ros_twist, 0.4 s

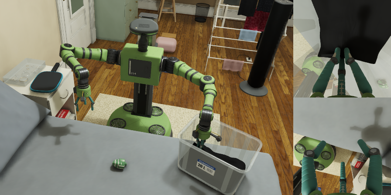R 462 -269 174, 13 5 -99, 77 -64 7, 89. L 546 456 99, 2 4 -100, 99 12 2, 13. Camera 1692 281 1222, -80 -11 -58, -18 98 6

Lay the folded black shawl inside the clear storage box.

right_twist: {linear: {x: 0.000, y: 0.000, z: 0.000}, angular: {x: 0.00, y: 0.00, z: 0.00}}
right_gripper: {position: 0.089}
left_twist: {linear: {x: -0.011, y: -0.040, z: -0.066}, angular: {x: -0.13, y: 0.05, z: 0.00}}
left_gripper: {position: 0.008}
